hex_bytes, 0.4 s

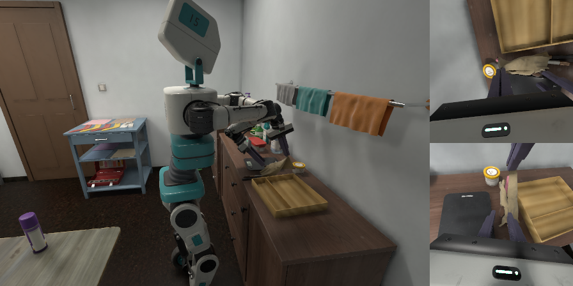R 262 511 1052, 69 70 -16, -22 0 -98, 34. L 382 442 1017, 37 93 6, -92 37 -13, 2. Base. Camera 588, -1 35 94, 100 2 0

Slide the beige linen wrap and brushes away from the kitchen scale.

7E28048A8800800800CF2800800800800800800FE6800800800
